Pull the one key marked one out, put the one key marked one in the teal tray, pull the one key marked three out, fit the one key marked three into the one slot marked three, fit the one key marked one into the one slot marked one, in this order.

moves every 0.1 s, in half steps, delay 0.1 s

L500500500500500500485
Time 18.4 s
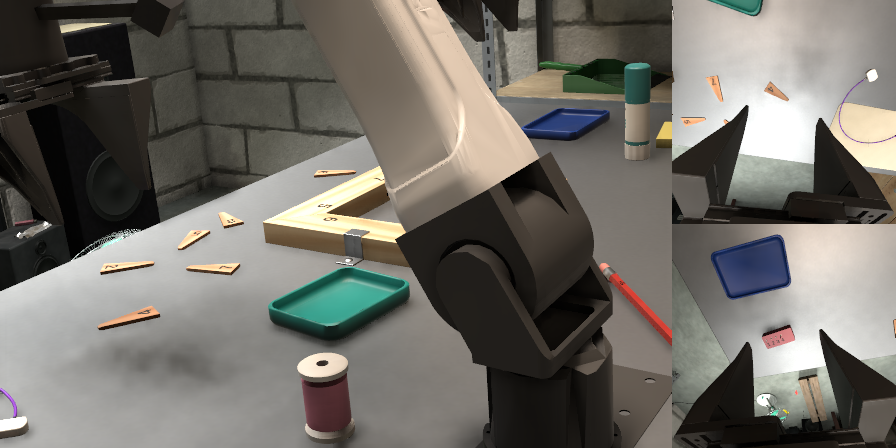C519 R543540526499600500440499420075 L454545407500600501440501420075

L513500506500502500500
L534500519499504503486
L560498530499508503500
L584496541499512503493
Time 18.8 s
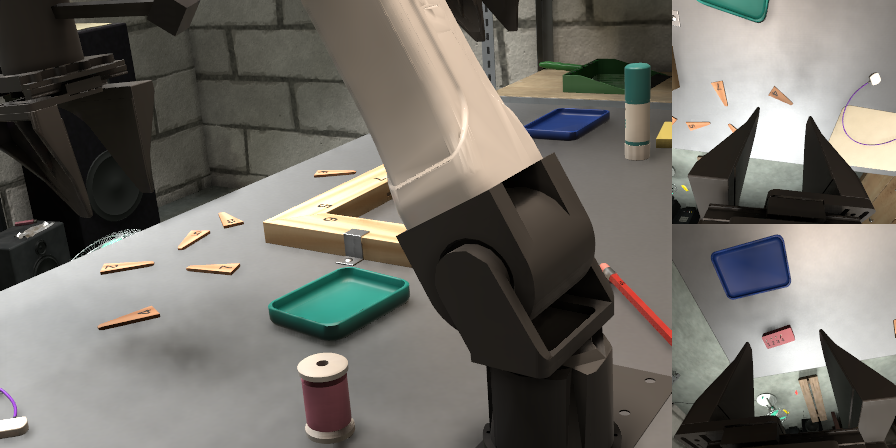C519 R543540526499600500440499420075 L458545409499600501439500421052

L598498548499514503500
L601502551499514503492
L601506551500516500500
L597504546500516500493
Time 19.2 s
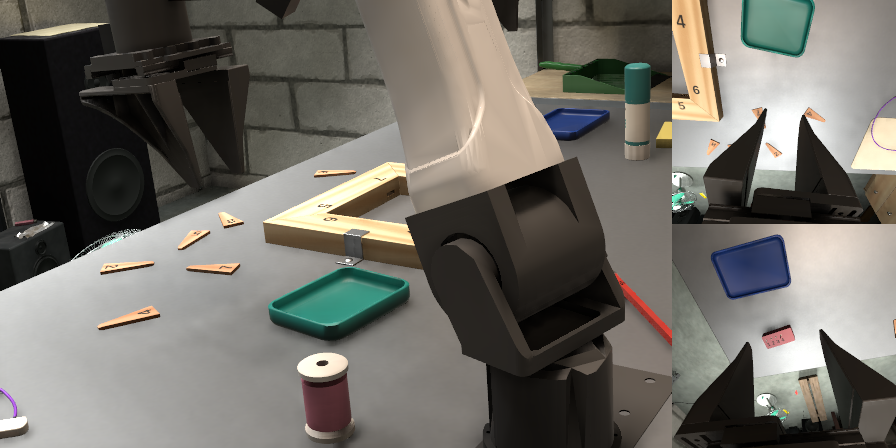C519 R543540526499600500440499420075 L477545418499600500432500427037

L601502544498516501500
L605500544497516502496
L606508545498516501500
L603518547498516501500
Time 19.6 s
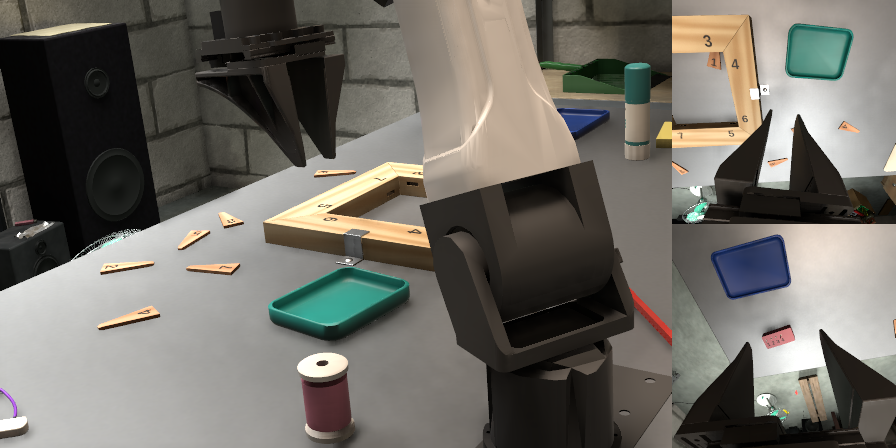C519 R543540526499600500440499420075 L496545427499600500424499435026

L591534544498514501500
L572546534499510503500
L550550522501508502500
L528546513
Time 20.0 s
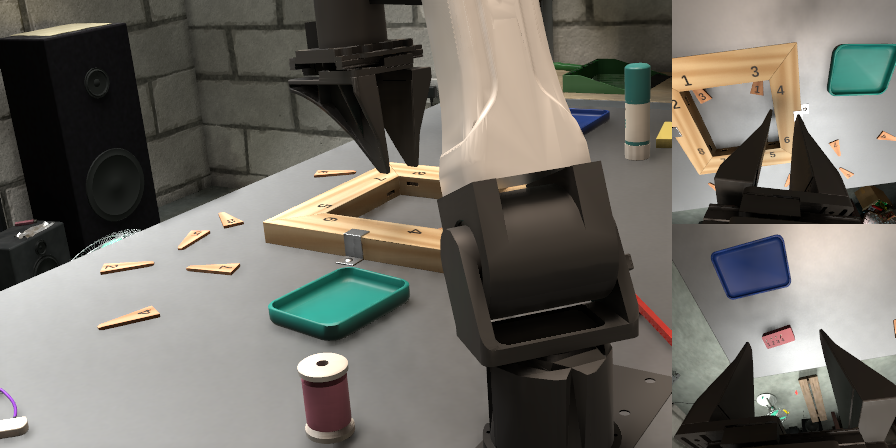C519 R543540526499600500440499420075 L513552435499600500419499441026

L512536507
L505526504498500501500
L503516501
hold
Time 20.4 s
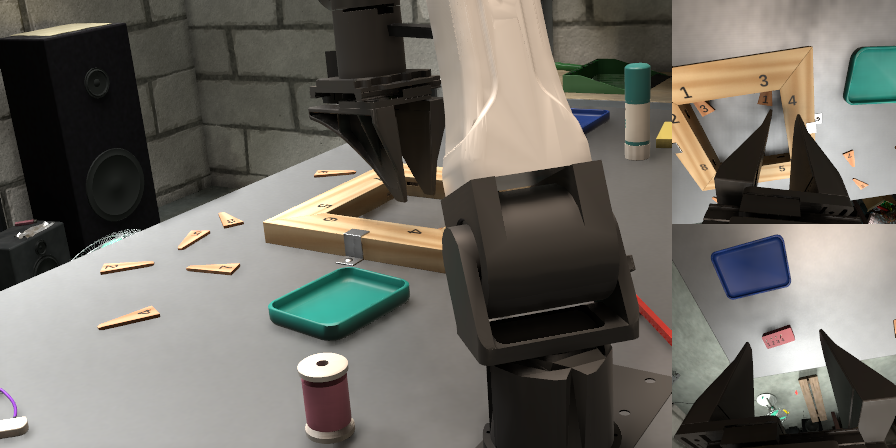C519 R543540526499600500440499420075 L515558436499600500418499443026

hold
hold
L513508508507498500500
L523512516514496500500
L524510518517496501500
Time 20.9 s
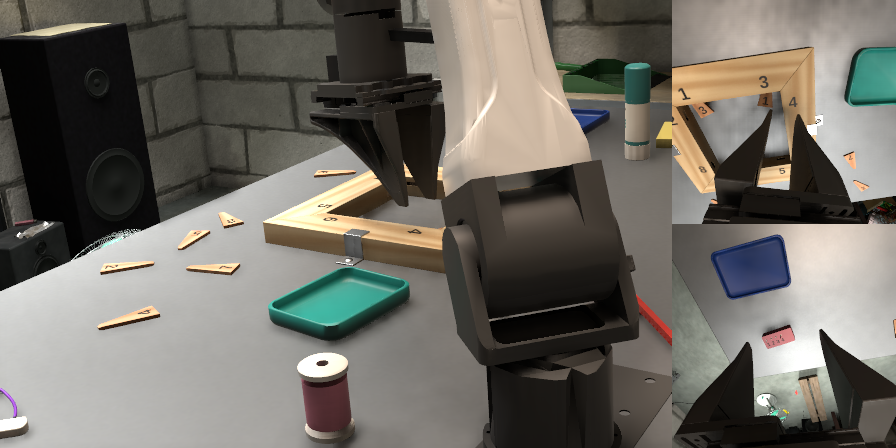C519 R543540526499600500440499420075 L516559437499600500418499443026

L519508514513498501500
L514506510507498500500
L509504506506498501500
L505502504
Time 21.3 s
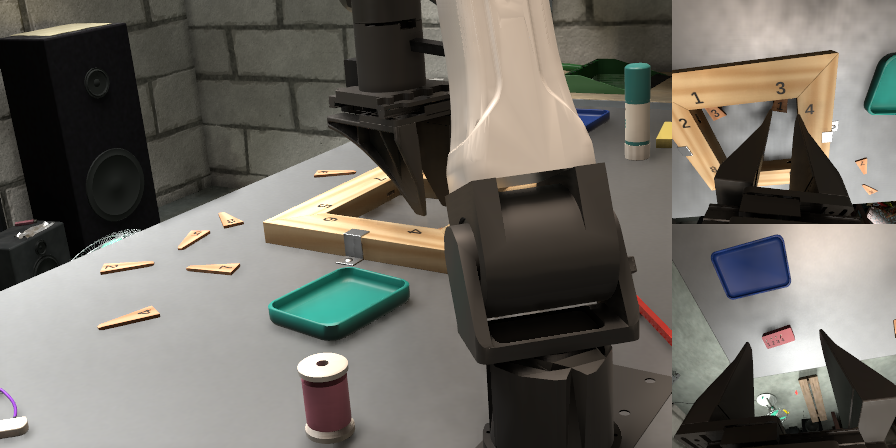C519 R543540526499600500440499420075 L520561439498600508419503441026

hold
hold
hold
L498510504502500499500
L497518507
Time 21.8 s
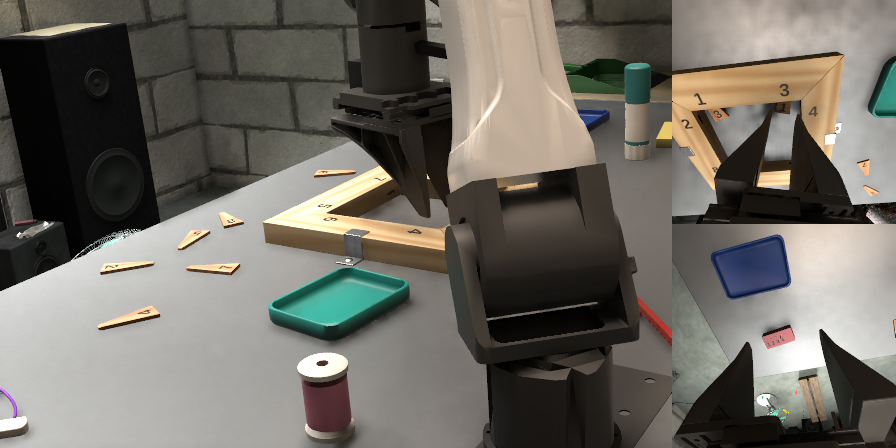C519 R543540526499600500440499420075 L520561440498600510419504441026

L497524507499502498500
L497524502
L498520501
L500516500
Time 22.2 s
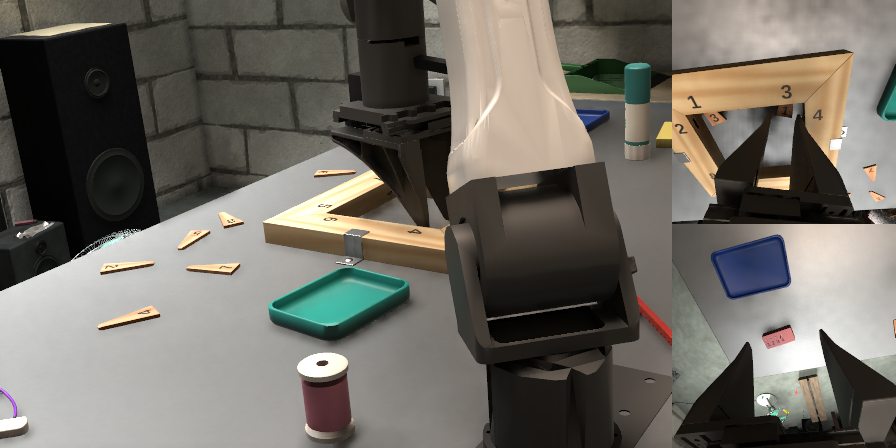C519 R543540526499600500440499420075 L520565440498600510419504441026

L500512500
hold
hold
L500502500
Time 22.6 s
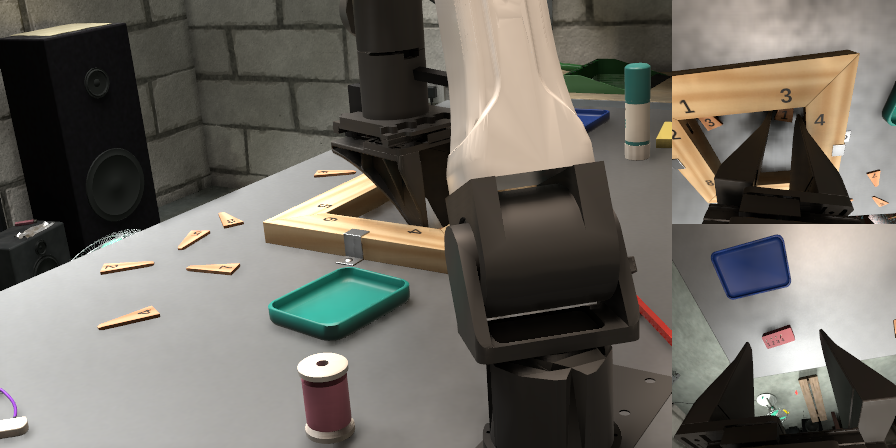C519 R543540526499600500440499420075 L519567441498600510419504441026

L500502500502500499474
hold
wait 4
L490498518509500503500
L481498536519500507500
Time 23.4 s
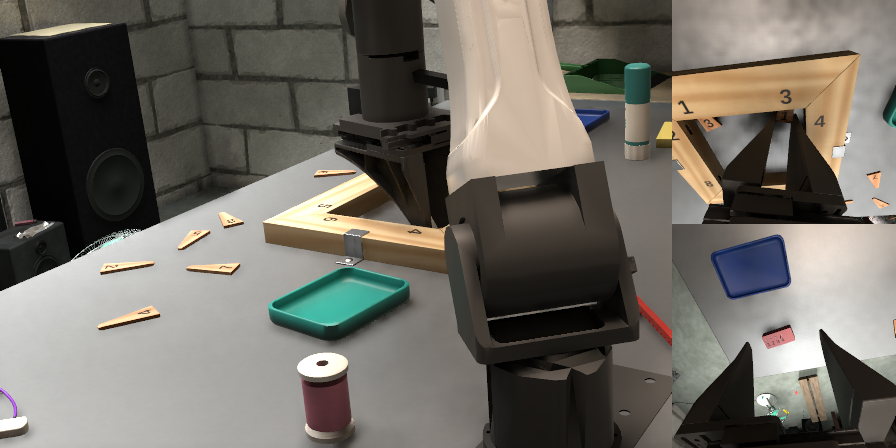C519 R543540526499600500440499420075 L519567440498599510419504441019

L472498556525500510500
L466496575529500512500
L464496581
L466498580523500509500
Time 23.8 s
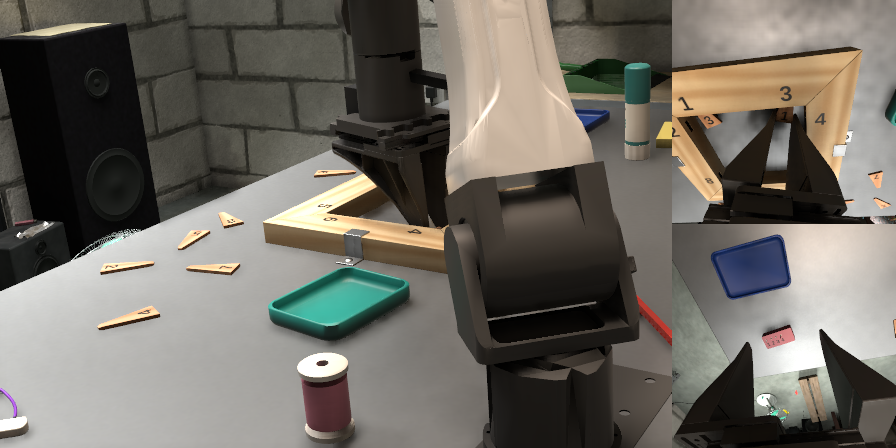C519 R543540526499600500440499420075 L518567442498599512419505441019

L468498569515500505500
L474500544501500502500
L483502514489500498500
L491504497485500495500
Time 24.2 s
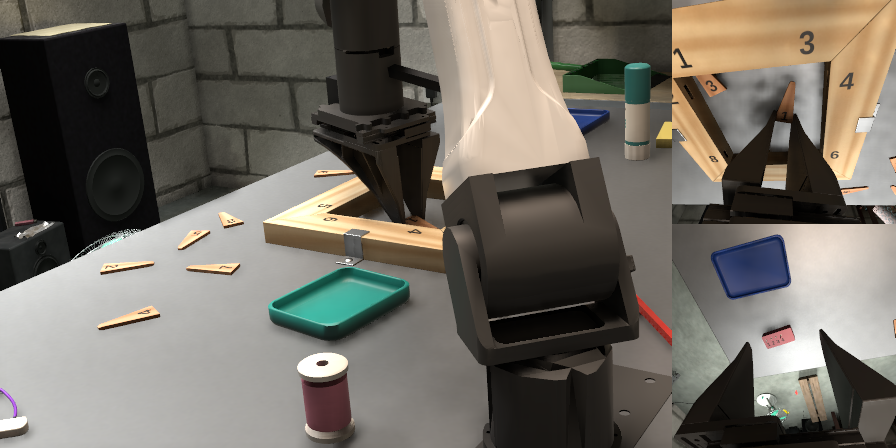C519 R543540526499600500440499420075 L513567451497598517419508442019

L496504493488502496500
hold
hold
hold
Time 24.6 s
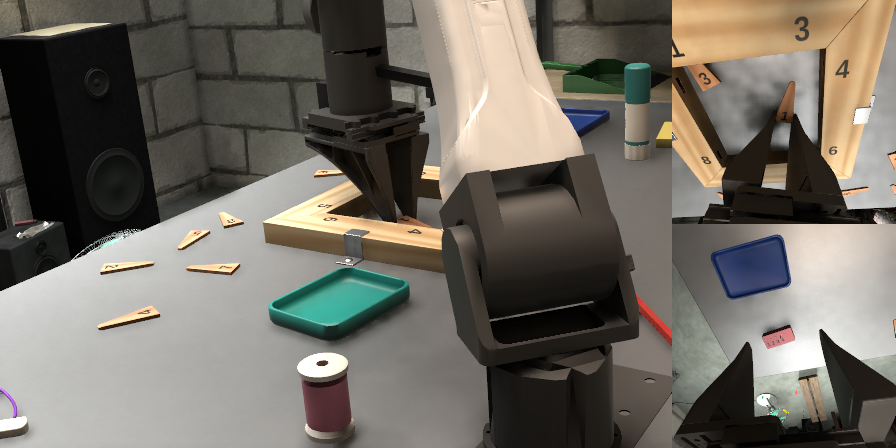C519 R543540526499600500440499420075 L512567450499600510419505442019

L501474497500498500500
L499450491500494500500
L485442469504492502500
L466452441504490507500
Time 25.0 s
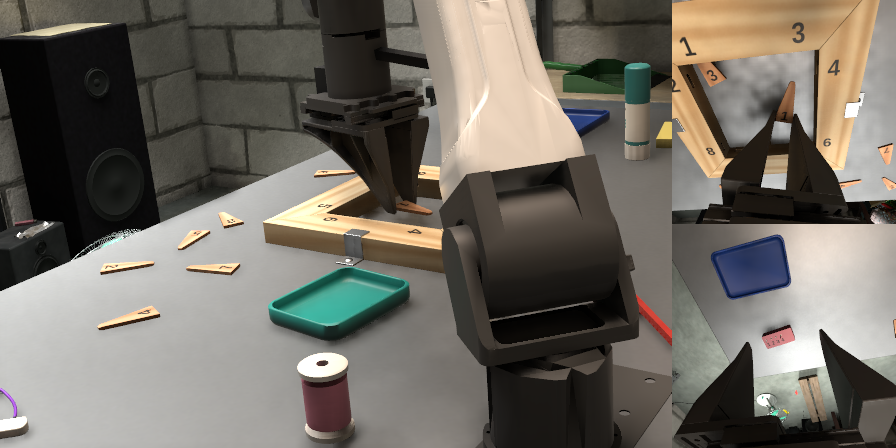C519 R543540526499600500440499420075 L512562449499600510420505440020

L454470415504490507500
L450486401504488507500
L451496396505488508500
L451500396505488508500
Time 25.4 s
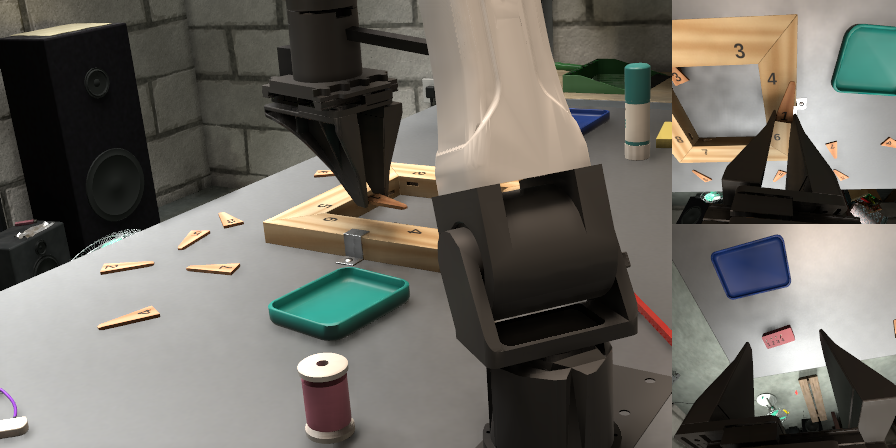C519 R543540526499600500440499420075 L504556433494599512425503434019

L455504405504490507500
L460508416504490507500
L469516441503490505500
L479524464502492503500
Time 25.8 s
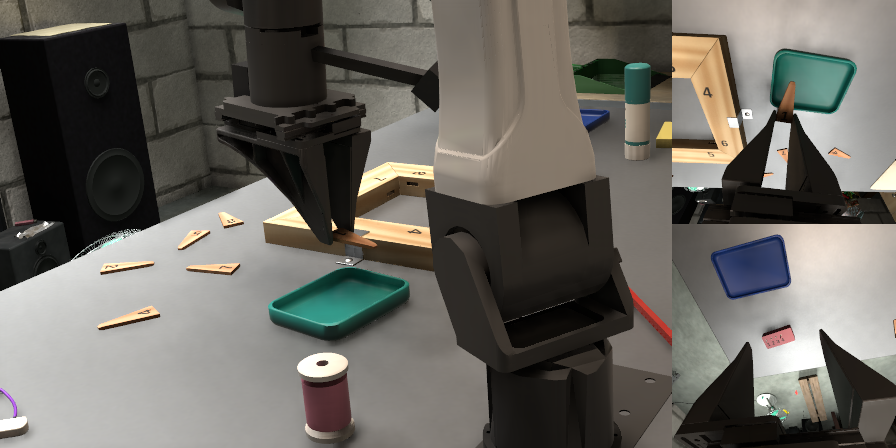C519 R543540526499600500440499420075 L496557415489598514430502429019

L488524482501494502500
L496520493501494502500
hold
hold
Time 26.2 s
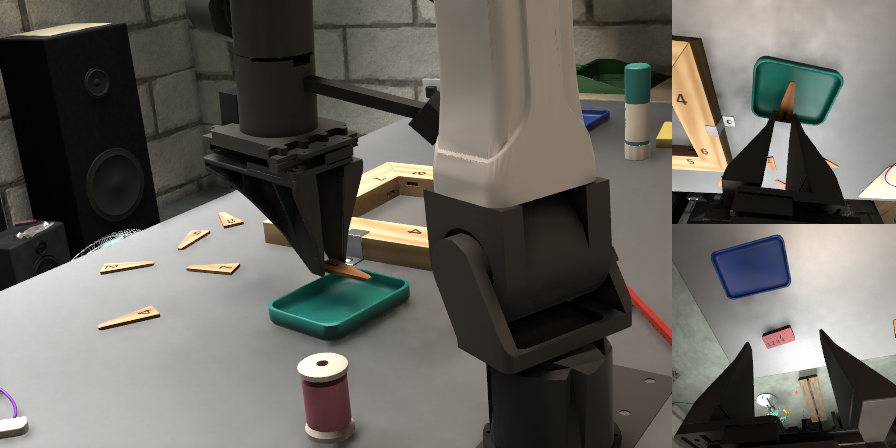C519 R543540526499600500440499420075 L494561412488598514433502426019

hold
L497506495500502500500
L496512491
L496516491499504498500
L497518495
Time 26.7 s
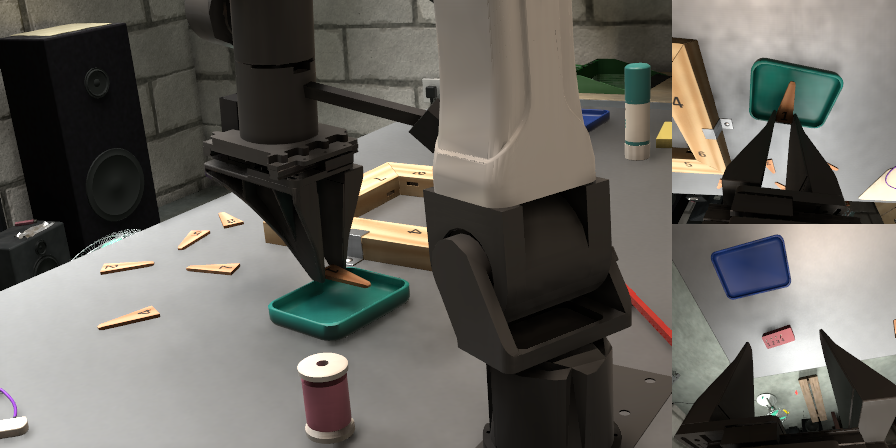C519 R543540526499600500440499420075 L494562411488598514432502426019

L499518498
L499516498
L500512500
L500508500502500499510
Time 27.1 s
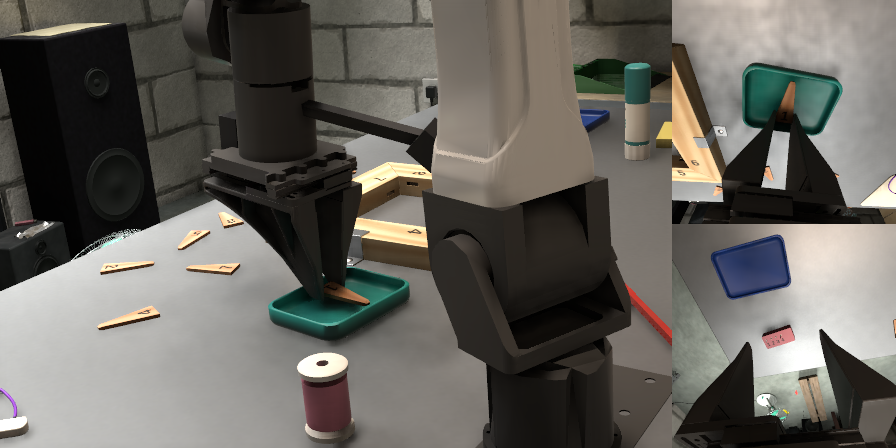C519 R543540526499600500440499420075 L493565410488598513432502427019

L500506500502500499507
hold
hold
hold
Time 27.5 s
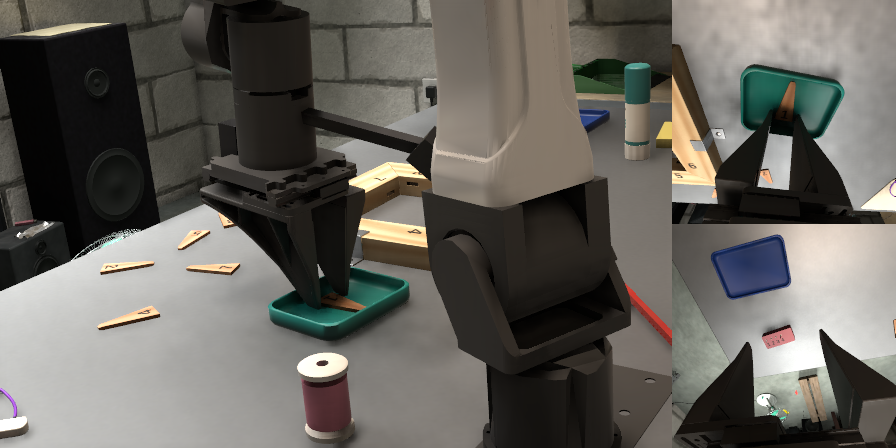C519 R543540526499600500440499420075 L493566410488598514432502427026

hold
L500476500500496500500
L504452502498490501500
L524444525499484498500
L546454549498482494500
L556474559500484493500
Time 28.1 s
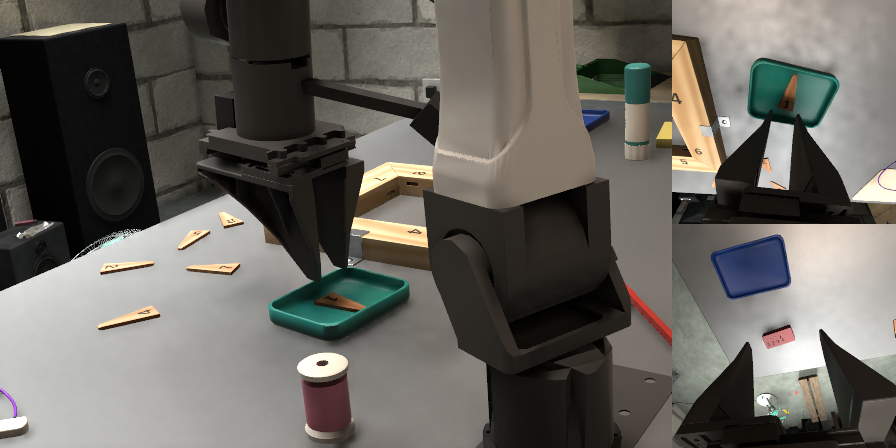C519 R543540526499600500440499420075 L495560412488598513436502423026

L552490557500488493500
L548498552500490493500
L550500551500490493500
L562502565497486492500
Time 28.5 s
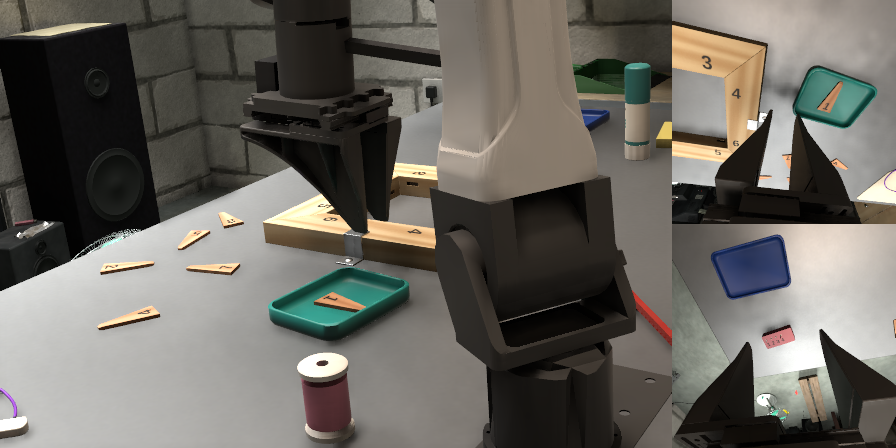C519 R543540526499600500440499420075 L505557423492599513443506418026

L573504582496484491500
L577504593498482489500
L580500593498480489500
L577500586496482491500
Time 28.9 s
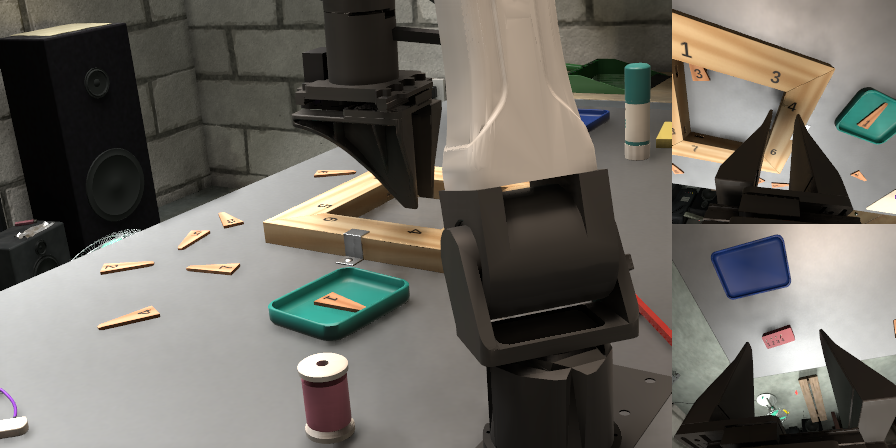C519 R543540526499600500440499420075 L517557438496599512452508413026

L571504576496482491500
L552514557497482492500
L534522537498482494500
L516520518499486496500
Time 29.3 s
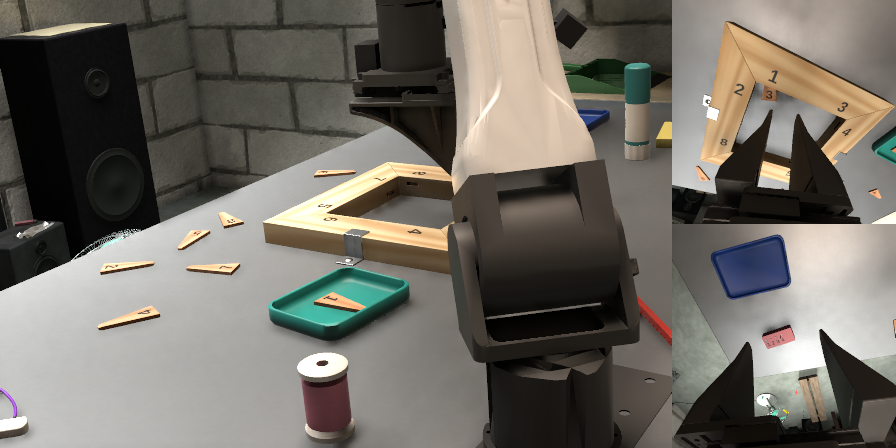C519 R543540526499600500440499420075 L529558453500599511463510408026

L510514508
L505508504499496498500
hold
L503502501
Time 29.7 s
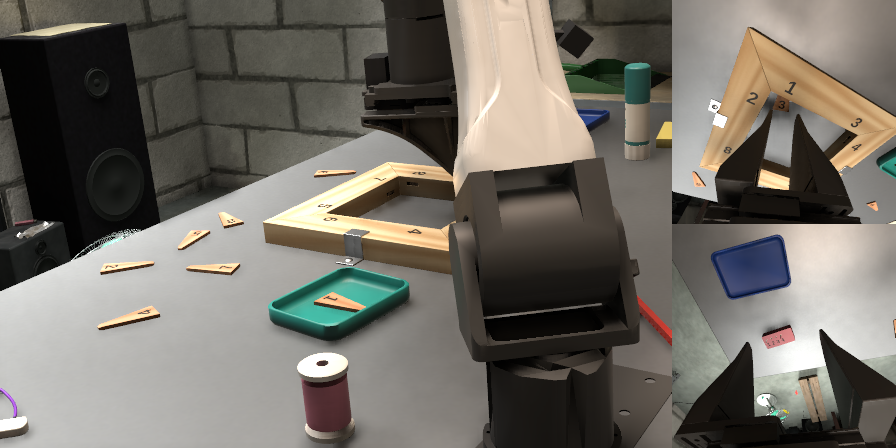C519 R543540526499600500440499420075 L532561455501599510469510406026

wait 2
L501510502500498500500
L499518503499498503500
L498522504
L498522501
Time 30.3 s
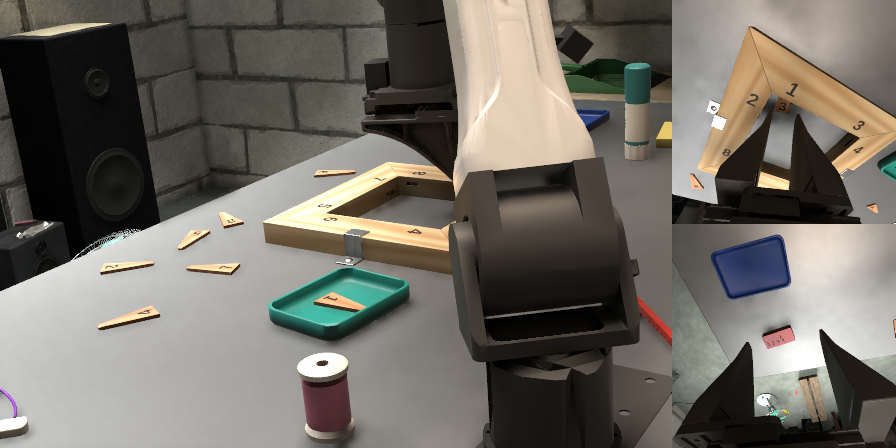C519 R543540526499600500440499420075 L532562456500600510469510405026

L500518500
L500516500
hold
L500506500
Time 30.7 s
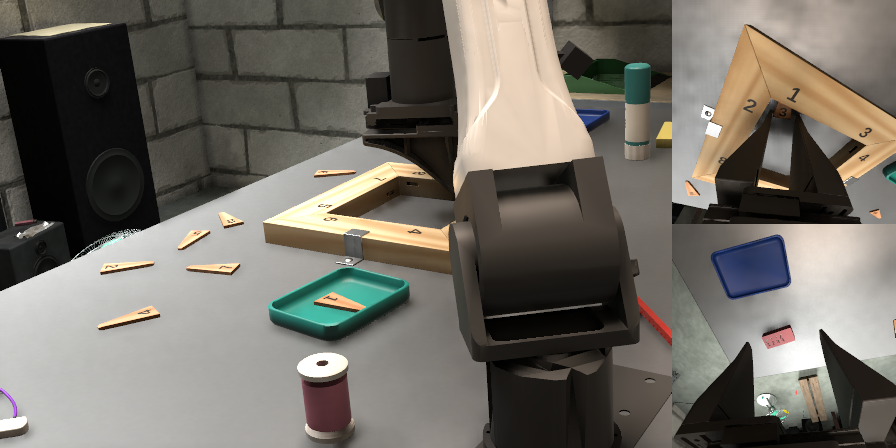C519 R543540526499600500440499420075 L532566456500600510469509405026

L500504500
L500504500500498500474
hold
hold
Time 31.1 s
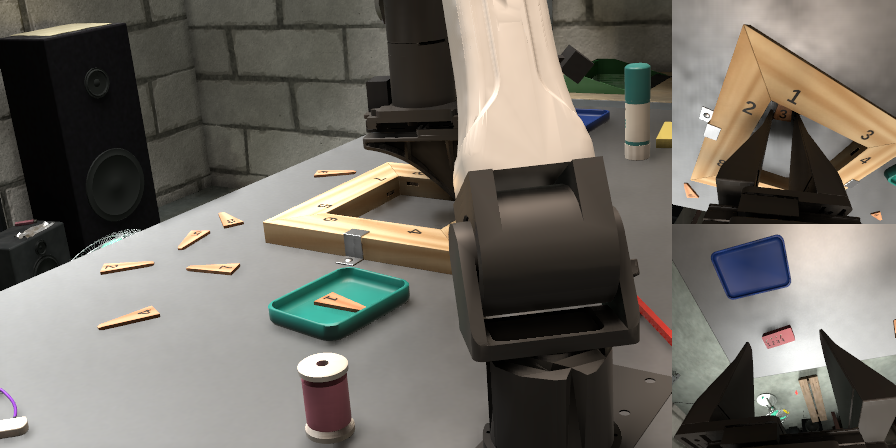C519 R543540526499600500440499420075 L532566456500599510470510405019

L499504498498500501500
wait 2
L484500508504496507500
L468498516509494513500
L459498525511496517500
L447500532511496521500
L441502534
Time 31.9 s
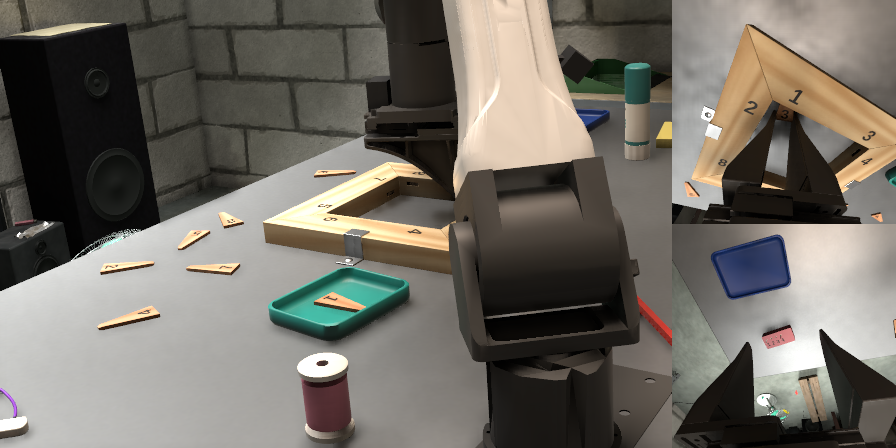C519 R543540526499600500440499420075 L530566456499599511471510405019

L444502532508496516500
L453504523504498507500
L465500513499502498500
L477498501495504492500
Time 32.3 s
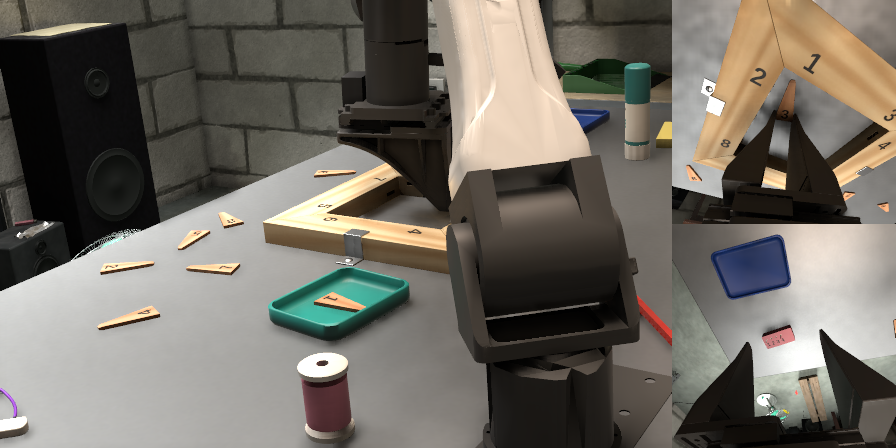C519 R543540526499600500440499420075 L523566460494599514471511405019

L487498494492504491500
L493500493493502493500
hold
L501502497
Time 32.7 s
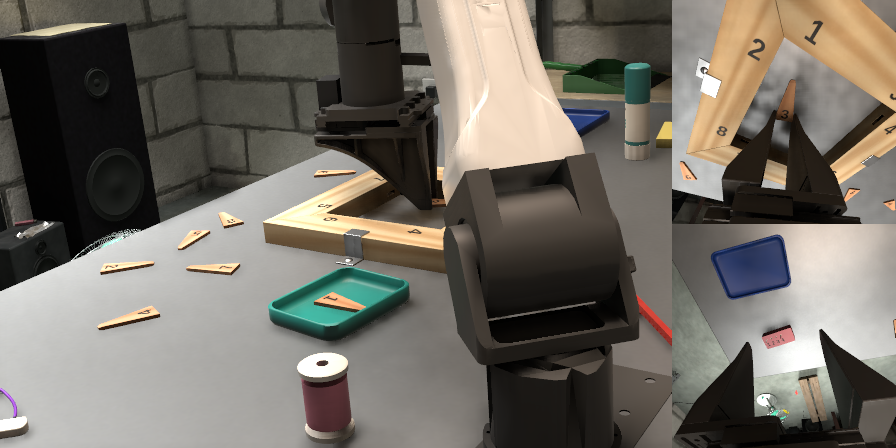C519 R543540526499600500440499420075 L519566460499599510470509405019

hold
L501500497500504500500
L498498489500514500500
L492494481499526503500
L490492480501536504500
